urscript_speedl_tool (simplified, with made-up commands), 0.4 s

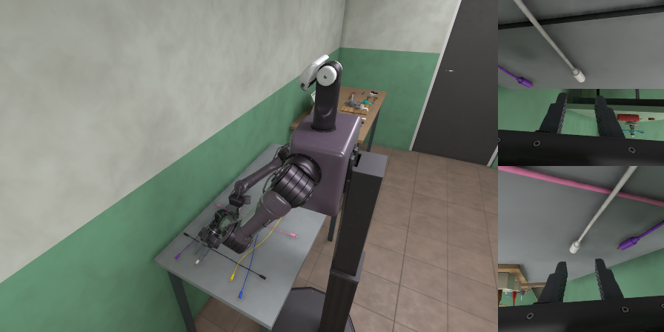R -79 1049 1226, 11 62 78, -99 0 13, 36. L -282 1047 829, -58 61 -54, 68 0 -73, 36. Base. Camera 1095, -2 56 83, 100 4 0

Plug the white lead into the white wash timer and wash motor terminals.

right: speedl(in_tool([0.002, 0.002, -0.005, 0.00, 0.00, 0.00]), a=5)
right: rq_move(172)
left: speedl(in_tool([-0.002, 0.002, 0.005, 0.00, 0.00, 0.00]), a=5)
left: rq_move(172)
set_base([0.000, 0.006, 0.104])
